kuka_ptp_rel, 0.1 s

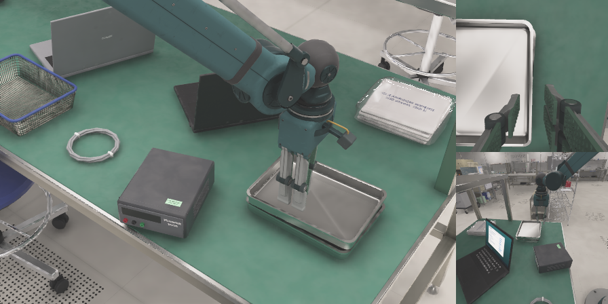R joints 68 34 133 0 90 -116, 342 -770 142, 0 0 -100, -74 67 0, 38. Torso joints 172. Camera -558 -482 1004, 76 -12 -63, -13 -99 2

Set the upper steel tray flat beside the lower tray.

PTP_REL {A1 0.02, A2 1.16, A3 1.07, A4 0.01, A5 -0.01, A6 -0.02}
